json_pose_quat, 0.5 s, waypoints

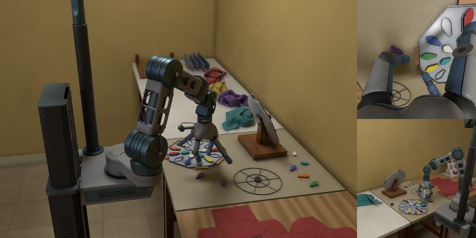R 396 63 66, 1 1 -100, 74 67 1, 49, tips 0 -34 158, 124 0 138, 0 34 157, -124 0 138. Base. Camera 20 -1304 884, 17 89 -42, 98 -19 0
{"arm": {"position": [0.396, 0.063, 0.066], "rotation": [0.002, 0.407, 0.913, 0.005], "gripper": 0.049, "thumb": [0.000, -0.034, 0.158], "index": [0.124, 0.000, 0.138], "middle": [0.000, 0.034, 0.157], "ring": [-0.124, 0.000, 0.138]}, "base": [0.000, 0.000, 0.000]}

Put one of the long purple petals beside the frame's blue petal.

{"arm": {"position": [0.444, -0.052, 0.048], "rotation": [0.001, 0.134, 0.991, 0.000], "thumb": [0.000, -0.034, 0.157], "middle": [0.000, 0.033, 0.158], "ring": [-0.125, 0.000, 0.138]}}
